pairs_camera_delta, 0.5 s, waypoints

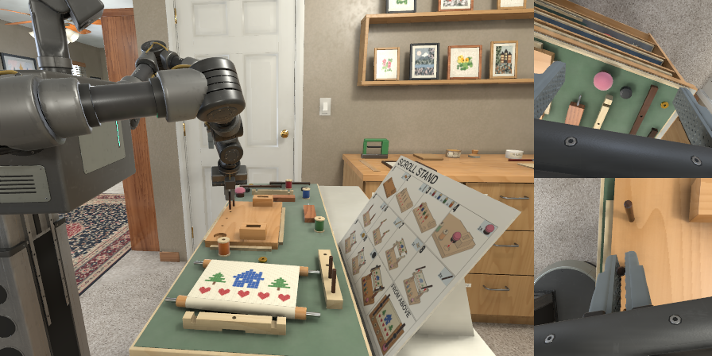R -128 62 1008, -8 73 68, 98 -5 17, 7. L -224 -142 1220, 1 97 24, -6 -24 97, 110. Base. Camera 399, -1 -97 -24

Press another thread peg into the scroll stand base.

R: position x=+0 y=+13 z=+6 rotation rx=+0.6 ry=+0.0 rz=+0.0 grip=-7 | L: position x=+0 y=+0 z=+0 | base forward=+0 left=+0 turn_left=+0.0
